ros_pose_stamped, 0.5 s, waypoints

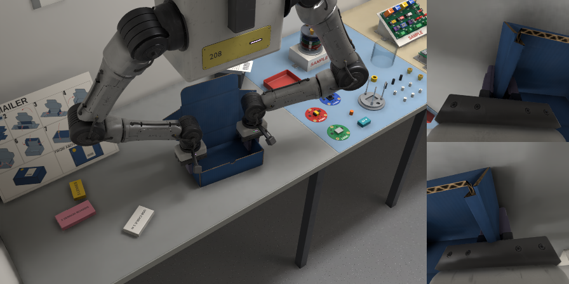R -30 -98 846, 0 0 -100, -8 -100 0, 9. L -15 129 855, 0 -1 -100, -8 -100 1, 16. Base. Camera 1056 -610 2151, -62 34 -70, 50 87 -2
right_pose: {position: {x: -0.0297, y: -0.0985, z: 0.8464}, orientation: {x: -0.999, y: 0.039, z: 0.000, w: 0.002}}
right_gripper: {position: 0.0091}
left_pose: {position: {x: -0.0148, y: 0.1290, z: 0.8551}, orientation: {x: 0.999, y: -0.040, z: 0.001, w: 0.005}}
left_gripper: {position: 0.0161}
base: {forward: 0.0000, left: 0.0000, turn_left: 0.000}

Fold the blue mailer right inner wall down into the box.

right_pose: {position: {x: -0.0295, y: -0.0971, z: 0.8464}, orientation: {x: -0.999, y: 0.039, z: 0.000, w: 0.002}}
right_gripper: {position: 0.0061}
left_pose: {position: {x: -0.0146, y: 0.1307, z: 0.8550}, orientation: {x: 0.999, y: -0.040, z: 0.000, w: 0.005}}
left_gripper: {position: 0.0151}
base: {forward: 0.0000, left: 0.0002, turn_left: 0.000}
